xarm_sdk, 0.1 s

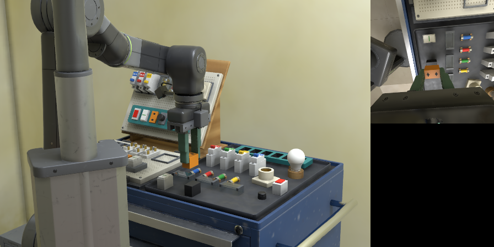R 272 -340 101, 0 0 -100, 54 -84 0, 35. Base. Camera -986 140 547, 90 -34 -26, -36 -93 -2
arm.set_servo_cartesian([272.4, -339.9, 100.7, 179.9, 0.3, 32.9])
arm.set_gripper_position(268)
base.move(0.0, 0.0, 0.0)

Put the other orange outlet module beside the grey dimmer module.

arm.set_servo_cartesian([317.6, -315.1, 105.4, 179.9, 0.0, 32.9])
arm.set_gripper_position(3)
base.move(-0.1, 0.2, 0.0)
